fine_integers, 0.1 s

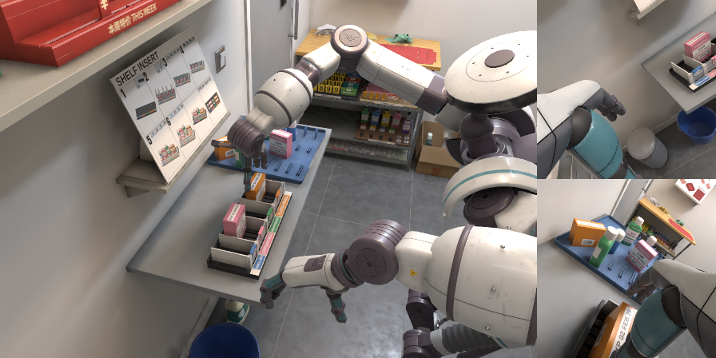R 758 -38 131, -1 -1 -100, 5 -100 1, 114, tips 21 -9 153, 30 124 154, 5 125 154. L 439 506 262, 0 0 -100, -100 0 0, 119, tips 22 14 152, 30 -130 154, 6 -130 154. Base. Camera 342 1014 972, 26 -75 -61, -95 -33 0
75843,-3826,13110,31303,847,-146,11352,2132,-905,15327,2979,12443,15447,548,12532,15443,43864,50578,26202,22207,-22197,4,11900,2152,1370,15189,2990,-12968,15357,580,-13018,15447,0,0,0

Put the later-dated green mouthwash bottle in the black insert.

76030,-7141,14609,31260,2488,-24,10786,2132,-505,15427,2979,12143,15547,548,12332,15443,43847,50567,26211,22211,-22200,0,11900,2152,1370,15189,2990,-12968,15357,579,-13018,15447,-4,-5,1
